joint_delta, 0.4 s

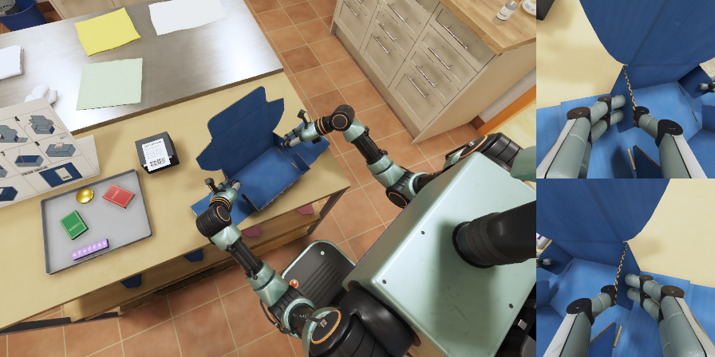R joints 4 7 110 38 -78 83, 546 -144 939, 52 52 -68, 34 -85 -39, 0, tips 0 -9 146, 12 7 145, -12 9 147. L joints 8 2 106 36 -80 79, 559 116 940, 49 -55 -68, -40 -83 40, 0, tips 0 8 147, 12 -8 146, -12 -9 146. Torso joints 760. Base. Camera 223 277 1780, 28 -30 -91, -69 -72 2

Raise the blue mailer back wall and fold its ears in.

R507455500457480663500t500516491i500489495m500487494 L500458500458487657500t500483491i500512495m500511496 B500500500
